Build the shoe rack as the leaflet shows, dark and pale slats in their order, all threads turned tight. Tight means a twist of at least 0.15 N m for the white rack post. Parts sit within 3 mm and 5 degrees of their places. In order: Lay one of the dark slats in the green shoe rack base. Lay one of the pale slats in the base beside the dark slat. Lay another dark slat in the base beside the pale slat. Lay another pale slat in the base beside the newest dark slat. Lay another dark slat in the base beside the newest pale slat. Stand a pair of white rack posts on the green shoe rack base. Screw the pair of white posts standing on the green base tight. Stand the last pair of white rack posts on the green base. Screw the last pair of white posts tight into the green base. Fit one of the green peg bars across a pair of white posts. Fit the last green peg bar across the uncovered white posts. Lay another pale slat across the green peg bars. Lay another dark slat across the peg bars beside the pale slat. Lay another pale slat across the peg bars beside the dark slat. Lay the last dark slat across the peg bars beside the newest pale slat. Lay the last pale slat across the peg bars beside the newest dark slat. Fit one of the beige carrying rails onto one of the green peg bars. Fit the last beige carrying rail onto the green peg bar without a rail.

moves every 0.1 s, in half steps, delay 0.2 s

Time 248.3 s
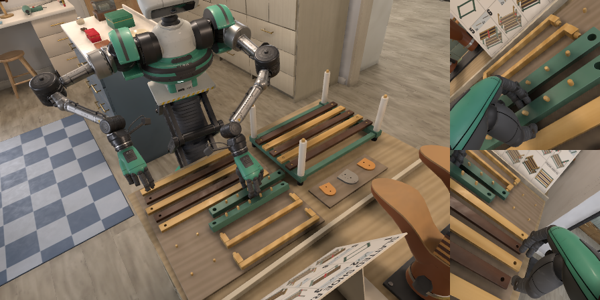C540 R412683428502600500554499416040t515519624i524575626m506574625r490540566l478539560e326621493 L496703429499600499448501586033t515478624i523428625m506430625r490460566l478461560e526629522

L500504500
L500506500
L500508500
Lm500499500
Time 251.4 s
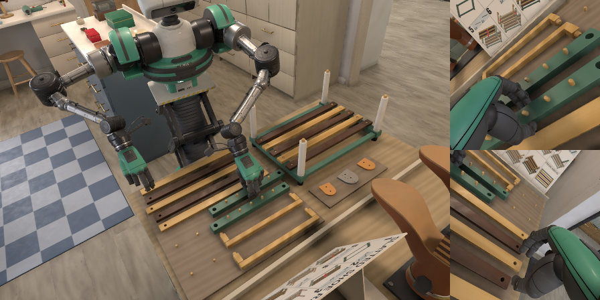C540 R412683428502600500554499416040t515519624i524575626m506574625r490540566l478539560e326621493 L497704429499600499448500586025t516473624i524433625m507433625r490460564l479461558e525629522

R545502493 L504456500500498500500t501480494i499510497r500500497
R564504491499500502500 L507438503502496501500r500500497l500500498
R576506490 L518424513502490501500r500499497l500500498e523460511
R580506490 L528420525500484500500e531456519
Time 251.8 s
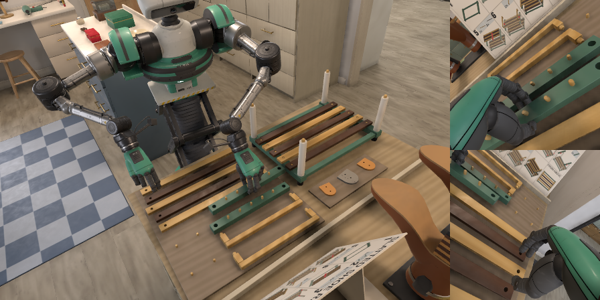C540 R419683427502600500554499416040t515519624i524575626m506574625r490540566l478539560e329623489 L497697429499600499447500585025t515473624i524433625m506434625r490460560l479461555e527627523

R582506490 L540416532500478500500r500499498l500499498e534458525
R582506490 L552416540502474501500e535460528
R583506488 L556416544503470499500e533460529
R583506488 L558418545503470499500i498508498r499499499l500499499e527462526
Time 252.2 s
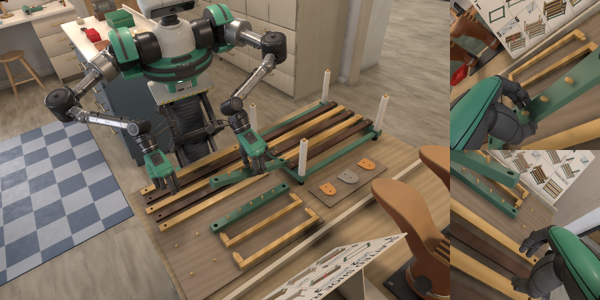C540 R436685423501600500554500416040t515519624i524575626m506574625r490540566l478539560e342630479 L502679434498600499438500578025t517473624i524434624m506433626r490459558l479460552e533618526

R583504488 L556420544503470499500e526464530
R583504489 L553418543502470501500e522464528
R582506490 L547414540502472501500m500513495r500498499l500499499e516464523
R580506490497500501500 L545416539503472499500e516466527
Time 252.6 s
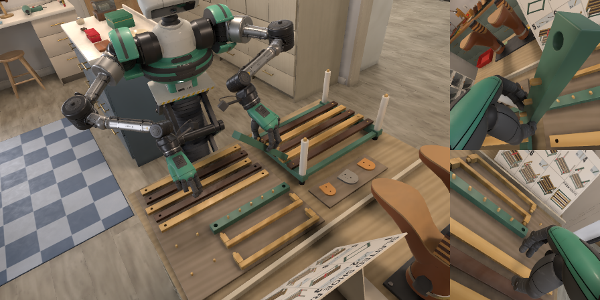C540 R454686420501600500554500416040t515519624i524575626m506574625r490540566l478539560e358635472 L515661443499600499422500563025t516473624i523434625m506432626r490458557l478459551e540610533

R579504487 L553426543501468498500e513470524
R580506490498500499500 L558444550503464499500e517478530
R583504489 L568466557502460501500e519486534
R581506488 L575486565502456501500
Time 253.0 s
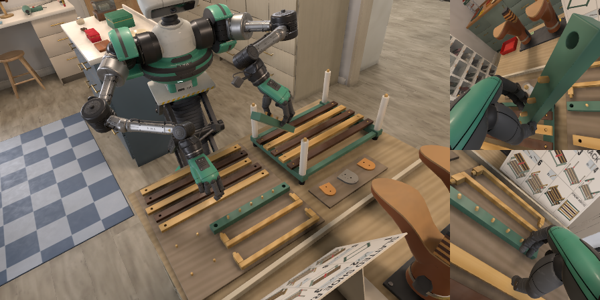C540 R471688417500600500554500416040t515519624i524575626m506574625r490540566l478539560e375637468 L526645452500600499410500544025t516473624i523434625m507433626r490457556l478458551e544603539

R581506488 L578494568500454500500
R579506489 L576498567500454500500
R569508491 L571504560503458499500
R555514491 L558510550503466499500e513496533
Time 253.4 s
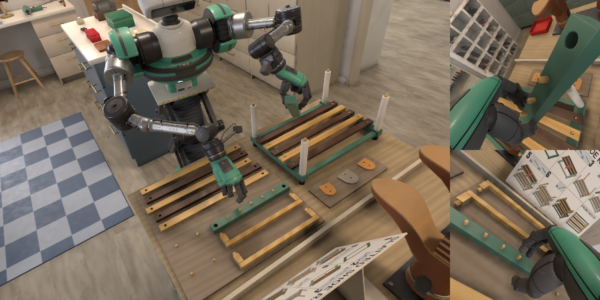C540 R489690414500600500554500416040t515519624i524575626m506574625r490540566l478539560e394638468 L543642465499600499401499512025t516473624i523434625m507433626r490457556l478458550e549602547

R535516492 L537514533501476498500e508492521
R515514496 L518512518500488500500e504494511
R503508499498500499500e504498502 L506508507e500494504
hold
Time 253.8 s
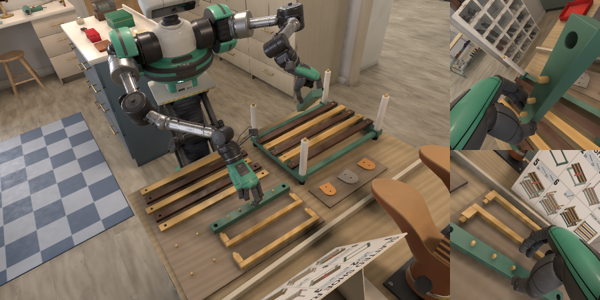C540 R500693413500600500554500416040t515519624i524575626m506574625r490540566l478539560e410637472 L554644474500600499400499490025t516473624i523434625m507433626r490457556l478458550e552602554

R498496499
hold
hold
hold
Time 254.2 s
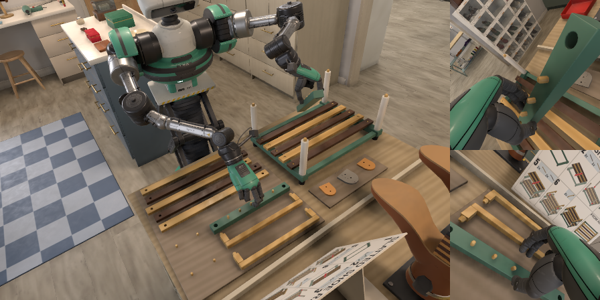C540 R500693413500600499554499416040t515519624i524575626m506574625r490540566l478539560e410637472 L554645475499600500401499489025t516473624i523434625m507433626r490457556l478458550e552601555

R498500499 L498496499
L498496499
hold
hold
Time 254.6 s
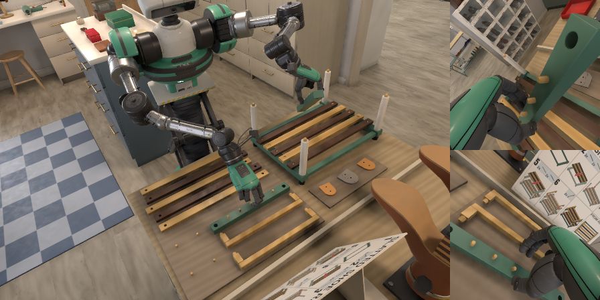C540 R500693412500600499554499416040t515519624i524575626m506574625r490540566l478539560e410637472 L554645474499600499401499490025t516473624i523434625m507433626r490457556l478458550e552601555

R498518499
R498536499500502500500
R497542501
R499536502
R500530500
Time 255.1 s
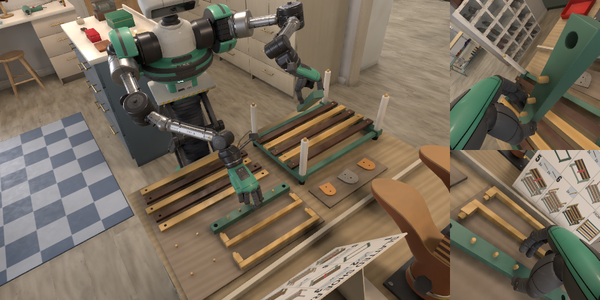C540 R499697412500600499553499415040t515519624i524575626m506574625r490540566l478539560e411638473 L554645474499600499401499490025t516473624i523434625m507433626r490457556l478458550e552601555

R500520500
R499510502
hold
R500500500
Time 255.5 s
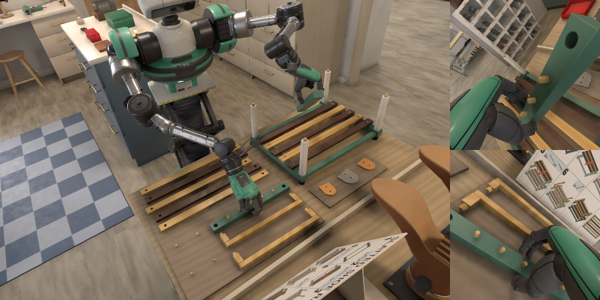C540 R500704412500600499553499415040t515519624i524575626m506574625r490540566l478539560e413641475 L554645474499600500401499490025t516473624i523434625m507433626r490456556l478458550e552601555

hold
Lt500479494i500508498m499513495
hold
hold
hold
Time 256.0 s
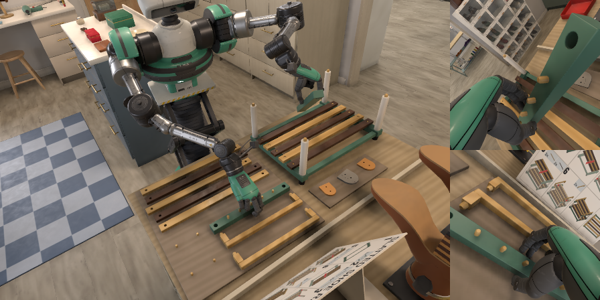C540 R499705412500600499553499415040t515519624i524575626m506574625r490540566l478539560e413641475 L554645474499600499401499490025t516473624i523434625m507433626r490456556l478458550e552601555

R501498503
hold
hold
hold
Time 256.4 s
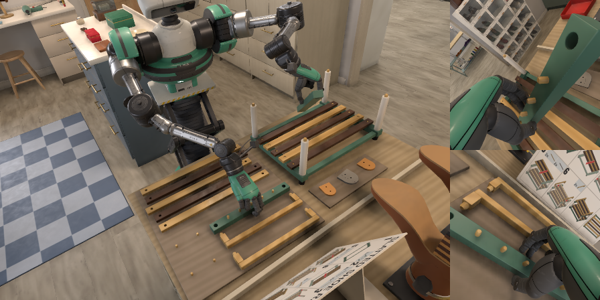C540 R500705412500600499553499415040t515519624i524575626m506574625r490540566l478539560e413641475 L554645474499600500401499490025t516473624i524434625m506433626r490457556l478458550e552601555

Rt500505500i500494500m500496500
hold
Rt500505500i500494500m500496500
Rt500504500i500494500m500496500
Rt500504500i500494500m500496500
Rt500499500i500498500m500496501
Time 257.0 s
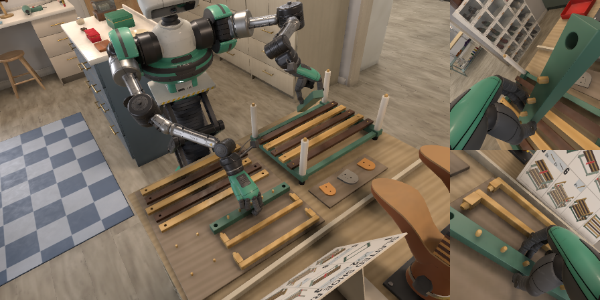C540 R500705413500600499553499415031t515523624i524569626m506570625r490540566l478539560e413641475 L554645474499600499401499490025t516473624i524434625m506433626r490457556l478458550e552601555

Rm500496500
Rt500503499i499496499m500500499
Rt501512497i499493498m500498498r500501498l501501499
Rt501520495i499490497m500494497r500500497l501500497
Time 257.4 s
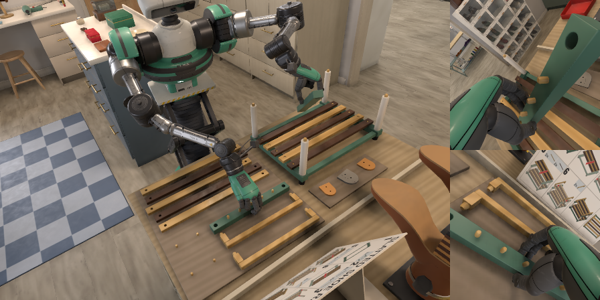C540 R500705412500600499553499415028t515522625i524566626m506566626r490540566l478539560e413641475 L554645474499600500401499490025t516473624i524434625m506433626r490456556l478458550e552601555

Rt502524493i498488496m499491497r500500497l501500497
Ri498487496r500500497l501500497
R500492500t502522494r500500497l501500497 L503498504500498500500
R500482500r500500497 L511498510500496500500
R499462502501498498500r500500497l500500498 L523500522500494500500
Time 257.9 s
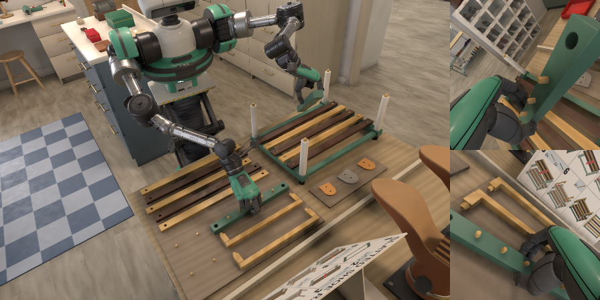C540 R500705413500600499553499415025t515525624i524565626m506566625r490540563l479539557e413641475 L554645474499600500401499490025t516473624i524434625m506433626r490456556l478458550e552601555

R501442507500496500500 L535500534500492500500
R506424516500488500500r500501497l500501498 L544500543500490500500
R514416531500476500500e478468481 L548500547500488500500
R518414542500466500500e478466481 L550500548500488500500
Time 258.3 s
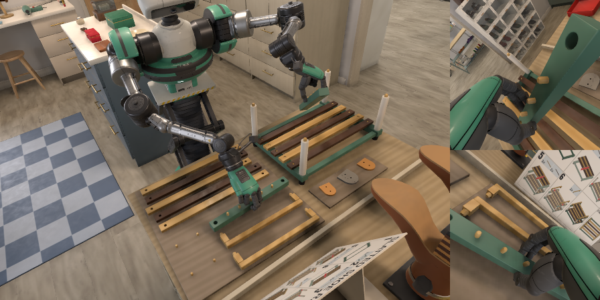C540 R500698413501600499554499416025t515526624i524565626m506566625r490540559l479539554e410639473 L559645478499600500401499485025t515473624i524434625m506433626r490457556l478458550e554602558

R521410550500460500500r499501499l500501499 L551498546500488500500
R523410553500458500500 L551500546501488498500
R525408554500456500500 L551500546501488498500
R524408556502456501500r500501499l500501499 L550500548500488500500
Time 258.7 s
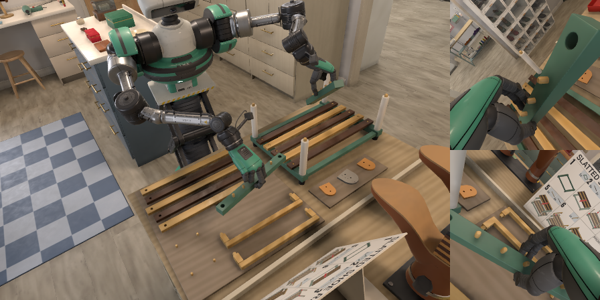C540 R504679421501600499572498431025t515526624i524565626m506566625r490541557l479540552e406633469 L570645488499600499403499477025t515473624i524434625m506433626r490457556l478458550e556604567

R524408556502456501500 L550500548500488500500
R523414558500456500500 L551500546500488500500
R525424559500456500500 L549500546500488500500e502498532
R527442559500454500500 L549500546501488498500
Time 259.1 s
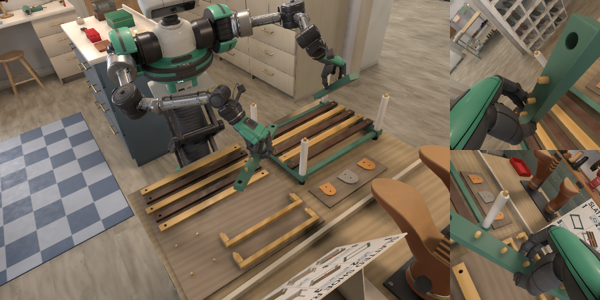C540 R509660433501600499590499457025t514526624i524565626m506566625r490542556l478542551e407626468 L582646498499600499405499468025t515473624i524434625m506433626r490456556l478458550e558606576

R526466561500450500500 L551500546501488498500
R527482564500448500500 L551500546500488500500
R528494567499448502500e540490519 L549500546500488500500
R530498567499448502500e544488523 L548500547500488500500
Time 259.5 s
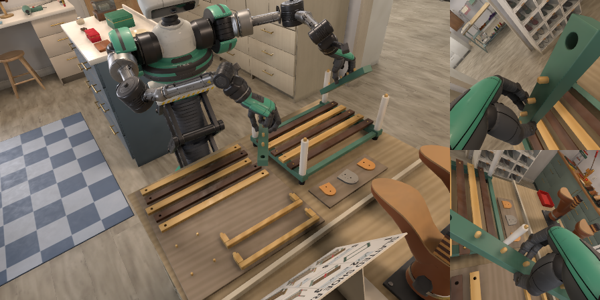C540 R515647446501600499600499492025t514526624i524565626m506566625r490542556l478542551e413622469 L593646507500600500409500459025t515473624i524434625m506433626r490457556l478458550e558606582

R529498569502448501500e545482526 L550500548500488500500
R527500564502450501500e544478528 L545502541501490498500
R523506553500456500500e540478528 L536508532501492498500
R515510538500468500500e527484522 L523512522500494500500
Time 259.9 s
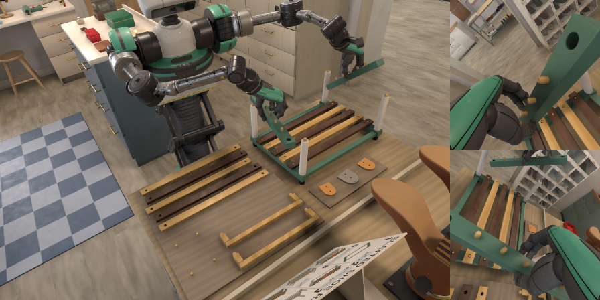C540 R522647460500600499595500531025t514526624i524565626m506566625r490542556l478542551e422619474 L605646517499600500413499451025t515473624i524434625m506432626r490456556l478458550e558607587

R508512521500482500500e514492513 L510510511
R502510510e505498504 L503508504
hold
hold
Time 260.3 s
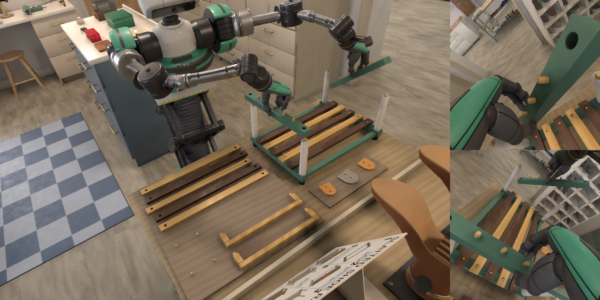C540 R526649469500600499585500553025t514526624i524565626m506566625r490542556l478542551e429615478 L611649522499600500415499448025t515473624i524434625m506432626r490457556l478458550e558608589

Rt504522494r500501500
Lt501479494m499514494
R496498498 L497490501
R494496495 L498478499
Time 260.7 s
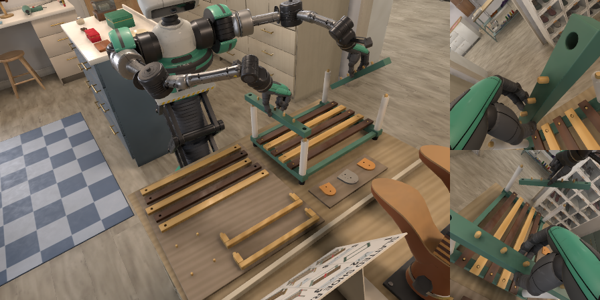C540 R526650469500600499585500553025t515526624i524565626m506566625r490542556l478542551e429615478 L611650522499600500415499448025t515473624i524434625m506432626r490456556l478458550e558608589

R486492487e485488490 L497462496502504501500
R478490481500502500500e475482482 L495448491505512503500
R474488476500504500500e472482480 L494444484512524503500
R472488475501506498500e468490478 L492450479515534505500
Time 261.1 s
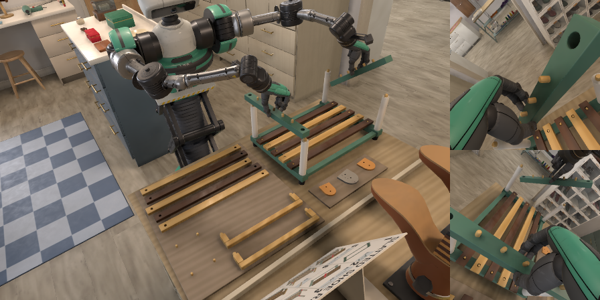C540 R525649468500600499585500553025t515526624i524565626m506565625r490543556l478542551e428615477 L611645522499600500414499449025t516473624i524434625m506433625r490456556l478458550e558608588

R471488473e469492481 L491462476517538506500
R471494473500504500500 L491476476518542504500
R471496473500504500500 L491488476519542502500
R470500475502504501500 L491494476517542501500
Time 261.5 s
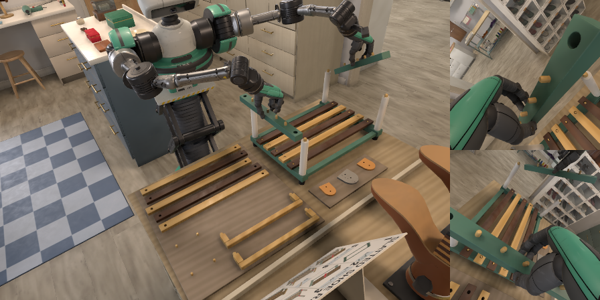C540 R519647463501600499586499551025t515526624i524565626m506565625r490543556l478542551e421612473 L609635518497599511405501469025t516473624i524434625m506433625r490456556l478458550e558604584

R470502475502504501500 L490496475515544501500
R469502472500504500500 L489498477516544499500
R469502472500504500500 L489498477517542497500
R471502473499506502500 L487498476517542497500
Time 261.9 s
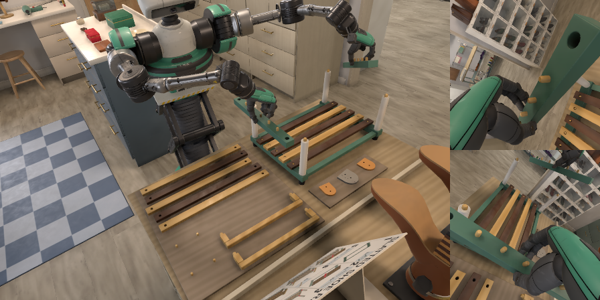C540 R513647457501600500588499548025t515526624i524565626m506565625r490543556l478542551e415613470 L607634513502597525400502502025t516473624i524434625m506433625r490456556l478458550e558604583

R470502475 L487498476516544494500
R469502472500504500500 L485498475516544494500e498496508
R471502473500504500500 L484498477515542492500e498498508
R472500475500504500500 L484498477513542491500e499502511
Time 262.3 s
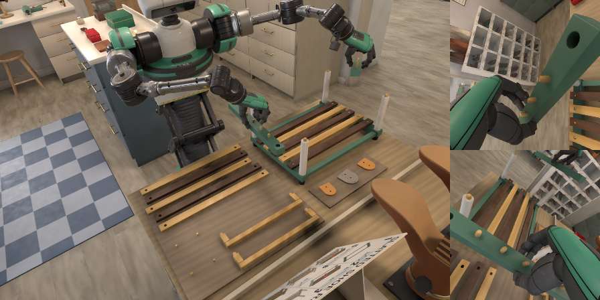C540 R506648451500600499589500545025t515526624i524565626m506565625r490543556l478542551e409614468 L605633508515592535406503534025t516473624i524434625m506433625r490456556l478458550e558604583

R476504480500504500500t502522493 L483500479513544491500e498502513
R485498486 L483496476513544491500e499502515
R490498493 L482500478512542488500e499504517
R496498498 L483500481510542487500e499508520
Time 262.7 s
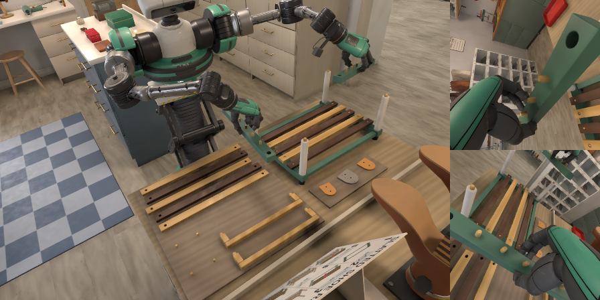C540 R500649446501600499591500542025t515526624i524565626m506565625r490543556l478542551e404615466 L603633503534586537422503563025t516473624i524434625m506433625r490456556l478458550e558604585

L483498481509544486500
L482502482508544488500
L482504482504544491500
L482508482503546495500
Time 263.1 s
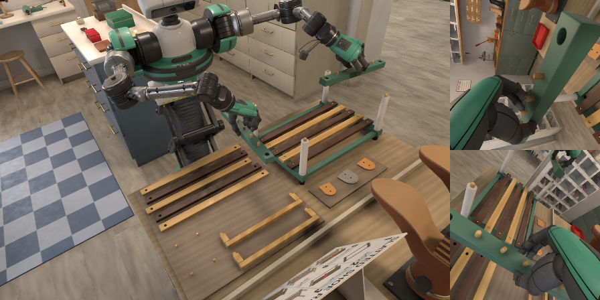C540 R499649445501600499591500542024t515526624i524565626m506566625r490543556l478542551e404615466 L600633498553579530447504585024t516472624i524433625m505434625r490456556l478458550e558605589

L484510483502546496500
L486512482499546497500i498509498
L486514482497546501500
L485516484499546502500
